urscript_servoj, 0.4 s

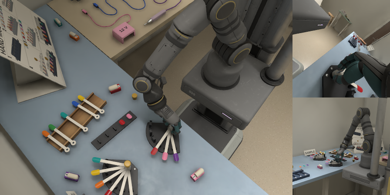R joints 21 22 -4 125 45 60 -143, 347 -19 842, -2 6 -100, 8 100 6, 25, tips 13 21 104, 18 58 105, 3 58 105. Torso joints 514. Base. Camera 742 186 1717, -42 -34 -84, -64 77 1
servoj([0.3688, 0.3787, -0.0666, 2.1904, 0.7932, 1.0491, -2.4962])
rq_move(177)
set_thumb([0.013, 0.021, 0.104])
set_index([0.018, 0.058, 0.105])
set_middle([0.003, 0.058, 0.105])
set_torso([0.514])
set_base([0.000, 0.000, 0.0000])

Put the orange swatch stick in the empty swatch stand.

servoj([0.3771, 0.2842, -0.0949, 2.1194, 0.7779, 1.1345, -2.3270])
rq_move(200)
set_thumb([0.013, 0.027, 0.103])
set_index([0.018, 0.055, 0.105])
set_middle([0.003, 0.056, 0.105])
